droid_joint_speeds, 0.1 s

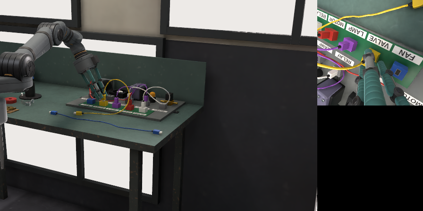R joints 38 -51 65 45 -58 94 111, 679 -134 60, 0 -50 -86, -88 40 -24, 31. Torso joints 746. Base. Camera -859 -1100 555, 88 38 -29, 41 -91 3

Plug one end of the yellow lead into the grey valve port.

[0.58, -0.64, -0.20, 0.36, 0.27, -0.60, -0.27, 0.75, 0.000, 0.000, 0.000, 0.00]
